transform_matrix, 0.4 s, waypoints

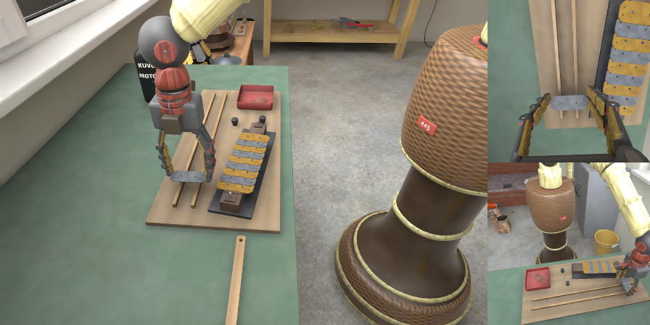R 823 -8 62, 0 0 -100, -93 36 0, 79. Camera 824 507 504, -18 -74 -65, -97 26 -2
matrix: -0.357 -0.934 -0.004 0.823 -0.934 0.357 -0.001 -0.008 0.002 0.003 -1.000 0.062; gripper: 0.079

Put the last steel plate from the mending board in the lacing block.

matrix: -0.446 -0.895 0.016 0.685 -0.894 0.446 0.036 -0.094 -0.040 0.002 -0.999 0.088; gripper: 0.075
